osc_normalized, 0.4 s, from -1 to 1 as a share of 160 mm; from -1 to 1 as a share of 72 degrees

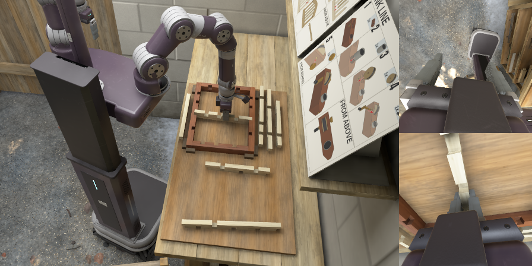R 309 -396 52, 2 -5 -100, 94 33 0, 17. L 278 304 300, 1 0 -100, 0 -100 0, 94. Base. Camera -745 -743 1302, 57 26 -78, 44 -90 2

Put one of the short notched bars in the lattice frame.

[0.001, -0.012, 0.114, -0.050, -0.020, -0.002, 1.00, 0.012, -0.010, -0.001, 0.000, 0.000, 0.000, -1.00, 0.000, 0.000, 0.000]
